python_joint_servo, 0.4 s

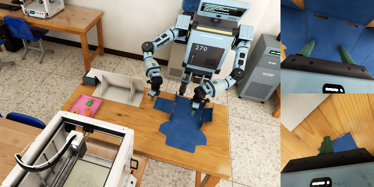R joints 68 47 -83 81 69 -75 -32, 473 -346 32, -1 -7 -100, -93 38 -2, 0. L joints 72 3 -92 59 69 -75 -33, 476 -4 15, 0 -1 -100, 100 -4 0, 80. Torso joints 516. Base. Camera 1653 -192 1219, -71 -16 -69, -27 96 6
right.servo_j([1.189, 0.827, -1.443, 1.418, 1.206, -1.317, -0.554])
right.gripper.move(0.000)
left.servo_j([1.258, 0.046, -1.599, 1.033, 1.208, -1.302, -0.574])
left.gripper.move(0.080)
torso.move(0.516)
base.move(0.000, 0.000, 0.000)

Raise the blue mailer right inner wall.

right.servo_j([1.176, 0.810, -1.444, 1.390, 1.197, -1.298, -0.561])
left.servo_j([1.245, 0.039, -1.603, 1.009, 1.208, -1.285, -0.586])
torso.move(0.515)
